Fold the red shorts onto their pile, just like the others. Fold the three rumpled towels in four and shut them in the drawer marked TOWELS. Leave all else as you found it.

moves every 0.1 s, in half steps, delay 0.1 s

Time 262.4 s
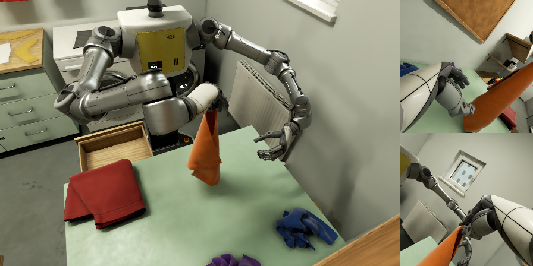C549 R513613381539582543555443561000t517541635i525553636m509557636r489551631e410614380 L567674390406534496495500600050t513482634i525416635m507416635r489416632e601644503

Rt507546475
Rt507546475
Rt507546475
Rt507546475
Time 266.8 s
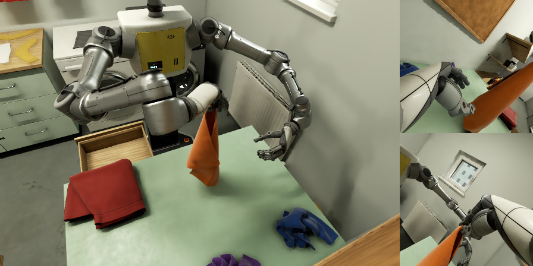C549 R513613381539582543555443561000t517541635i525553636m509557636r489551631e410614380 L567674390406534496495500600050t513482634i525416635m507416635r489416632e601644503

Rt507546475 L493498495t501494500i500504500m500504500r500504500
Rt507546475 L486500482500502502500i500505500m500505500r500505500
Rt507546475 L477504468501506504500m500505500r500505500
Rt507546475 L469508455501508504500t500496499m500501500
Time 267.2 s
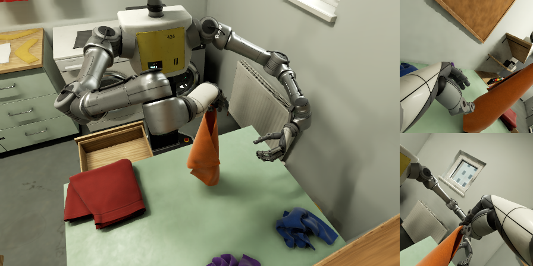C549 R513613381539582542555443561000t517541635i525553636m509557636r489551631e410614380 L566674387406533497496500600041t514477634i525420635m507420635r489420632e601644501

Rt507546475 L461510448499508504500t501487497i500506499m500503499
Rt507546475 L455510448499508504500t500498500i500501500m500501500
Rt507546475 L452510450499508506500t500494499i500504500m500503500
Rt507546475 L448510455501508506500t499507502i500498501m500500501e461512426
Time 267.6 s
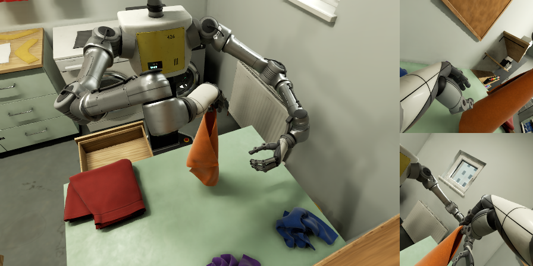C549 R513613381539582543555443561000t517541635i525553636m509557636r489551631e410614380 L558677377405530503503500600031t515470633i525424635m507423635r489422632e595649488

Rt507546475 L446510462501508504500
Rt507546475 L442508466499508504500t499506501m500499500
Rt507546475 L438512473
Rt507546475 L436510476500504502500
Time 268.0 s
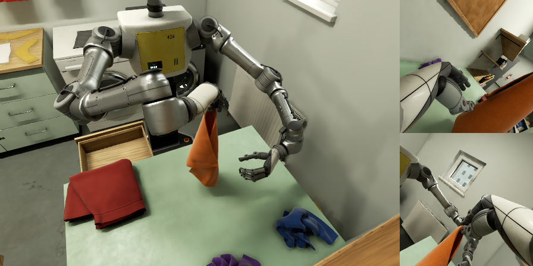C549 R513613381539582542555443561000t517541635i525554636m509557636r489551631e410614380 L547679369404526509509500600037t514476635i525423636m507423635r489422632e588652476

Rt507546475 L435508478
Rt507546475 L435508478500502500500e473506465
Rt507546475 L437508480
Rt507546475 L440508483500502500500
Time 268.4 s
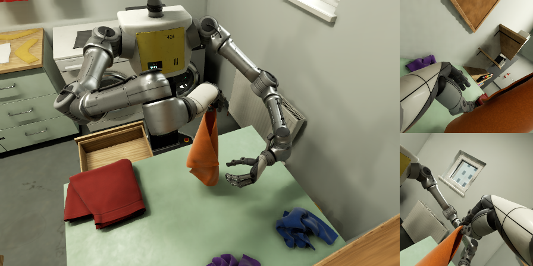C549 R513613381539582542555443561000t517541635i525553636m509557636r489551631e410614380 L534682364404525511512500599038t514476634i525422636m507422635r489422632e582654471

Rt507546475 L447506488
Rt507546475 L458504492
Rt507546475 L473502497500500500500
Rt507546475
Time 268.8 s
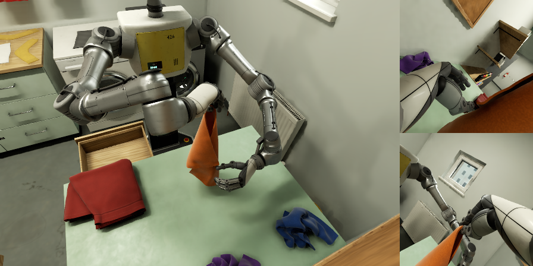C549 R513613381539582543555443561000t517541635i525553636m509557636r489551631e410614380 L524683361404525512513499599038t514476634i525422636m507422635r489422632e579656467

Rt507546475
Rt507546475
Rt507546475
Rt507546475
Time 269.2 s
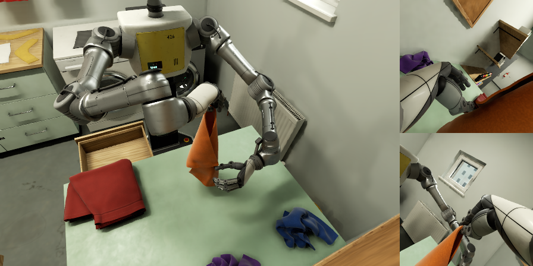C549 R513613381539582543555443561000t517541635i525553636m509557636r489551631e410614380 L524684361404525512513499599038t514476634i525422636m507422635r489422632e578656467

Rt507546475
Rt507546475
Rt507546475
Rt507546475
Rt507546475
Rt507546475 L498496502
Rt507546475 L499496504
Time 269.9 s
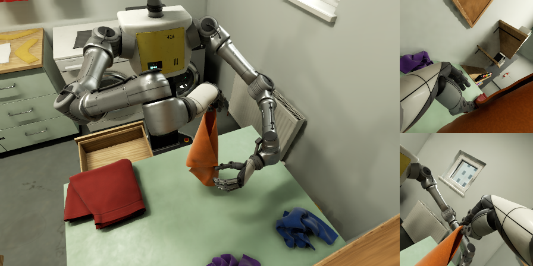C549 R513613381539582543555443561000t517541635i525553636m509557636r489551631e410614380 L524684361404525512513499599038t514476634i525422636m507422635r489422632e578656467

Rt507546475 L496498509
Rt507546475 L492502514
Rt507546475 L491504516
Rt507546475 L487502519
